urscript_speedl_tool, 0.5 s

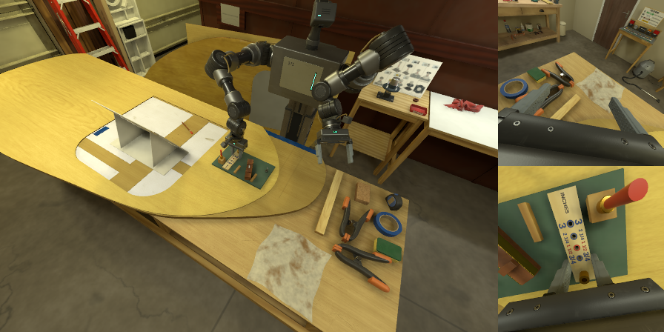R -31 845 773, 0 100 0, -86 0 51, 37. L 359 589 524, 6 50 -86, -100 0 -7, 110. Base. Camera 892, 3 77 63, 100 -4 0

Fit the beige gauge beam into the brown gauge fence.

speedl(in_tool([0.006, -0.008, -0.096, 0.00, 0.00, -0.19]), a=5) # right
rq_move(197) # right
speedl(in_tool([0.000, 0.000, 0.000, 0.00, 0.00, 0.00]), a=5) # left
rq_move(0) # left
set_base([0.000, 0.000, 0.000])
